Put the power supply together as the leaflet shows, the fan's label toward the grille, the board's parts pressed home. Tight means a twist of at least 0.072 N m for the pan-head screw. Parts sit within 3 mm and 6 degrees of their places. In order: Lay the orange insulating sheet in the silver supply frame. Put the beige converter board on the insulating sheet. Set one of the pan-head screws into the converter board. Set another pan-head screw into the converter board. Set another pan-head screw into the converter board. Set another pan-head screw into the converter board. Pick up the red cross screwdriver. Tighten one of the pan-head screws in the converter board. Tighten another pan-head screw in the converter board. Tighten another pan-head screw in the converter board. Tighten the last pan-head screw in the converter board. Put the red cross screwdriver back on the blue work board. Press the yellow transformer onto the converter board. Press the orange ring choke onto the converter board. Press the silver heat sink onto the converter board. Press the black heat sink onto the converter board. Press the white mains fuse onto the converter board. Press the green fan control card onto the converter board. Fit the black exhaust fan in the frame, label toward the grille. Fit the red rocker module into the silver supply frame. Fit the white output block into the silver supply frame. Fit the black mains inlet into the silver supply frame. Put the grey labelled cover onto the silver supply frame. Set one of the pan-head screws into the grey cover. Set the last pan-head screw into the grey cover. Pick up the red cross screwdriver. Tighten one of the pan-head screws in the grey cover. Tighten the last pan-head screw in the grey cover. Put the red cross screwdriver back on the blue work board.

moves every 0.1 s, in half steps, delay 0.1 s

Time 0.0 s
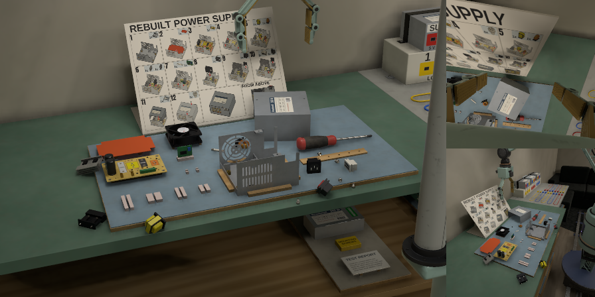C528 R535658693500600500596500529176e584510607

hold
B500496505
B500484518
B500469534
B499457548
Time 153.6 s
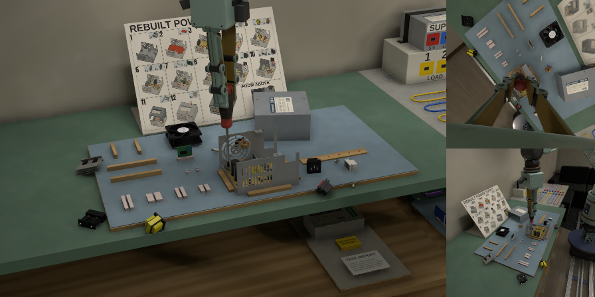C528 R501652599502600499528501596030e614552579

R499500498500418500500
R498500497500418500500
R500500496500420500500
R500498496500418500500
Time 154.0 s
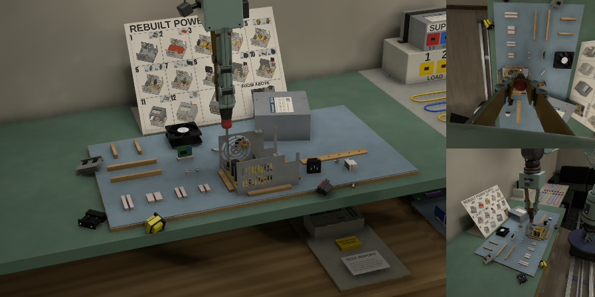C528 R501652599503600500467501594030e614553578

R501498497500418500500
R501500497500420500500
R501500497500418500500
R502500499500418500500
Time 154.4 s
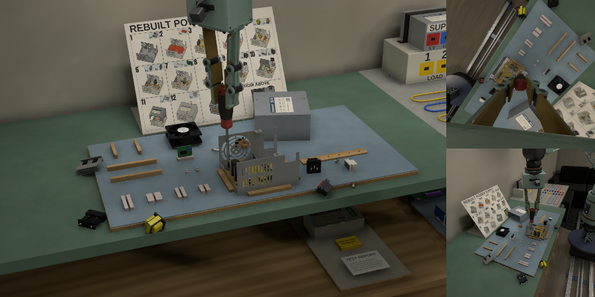C528 R501652598502600501417501556030e614552577

R502498499500418500500
R502498499500420500500
R502498499500420500500
R502500499500422500500
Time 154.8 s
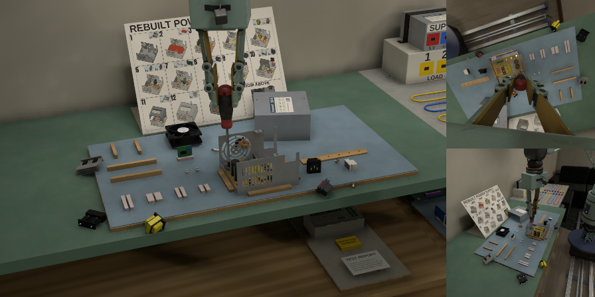C528 R501652598501600503400501498030e615550576

R502504499498436501500
R502512499498468501500
R501514502
R502508499500500500500
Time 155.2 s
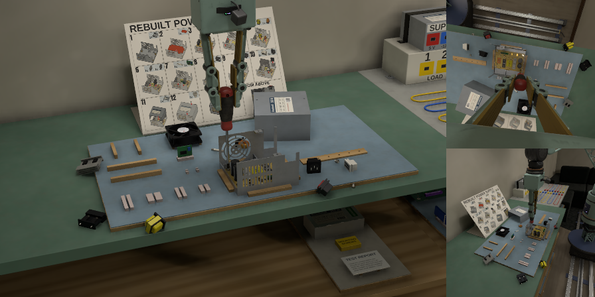C528 R501653598500600502405500469030e616548576

hold
hold
hold
R498506501499536498500
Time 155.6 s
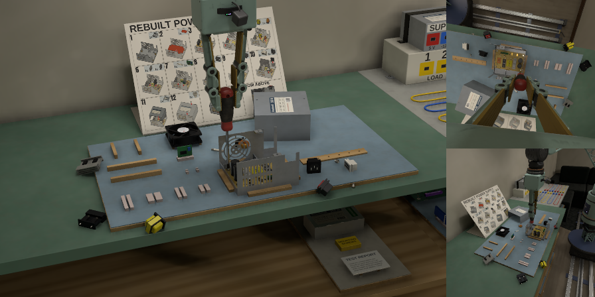C528 R501653598499600503405500468030e616548576

R497506502499570498500
R497506502499580498500
R498506501500580500500
R498506501500580500500
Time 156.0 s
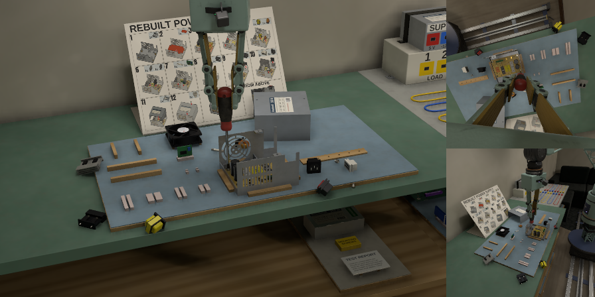C528 R501653598501600502403501523030e615551577

R498506501500582500500
R498506501498582501500
R498506501498582501500
R498506501498582501500
